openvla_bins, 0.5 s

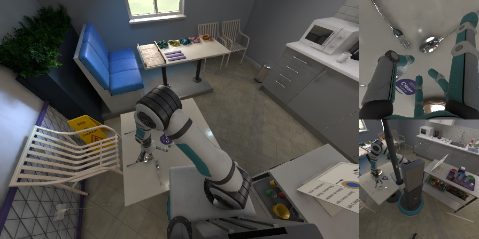R -210 243 888, 0 59 81, -37 -75 54, 45, tips 0 -30 145, 109 -35 133, 18 25 146, -18 24 146, -110 -36 132. Base. Head -5 54. Camera 947, 0 -59 -81

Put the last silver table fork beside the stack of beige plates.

206 75 142 127 107 99 73 128 125 130 131 128 126 129 129 130 126 131 130 126 128 126 128 128 128 128 128
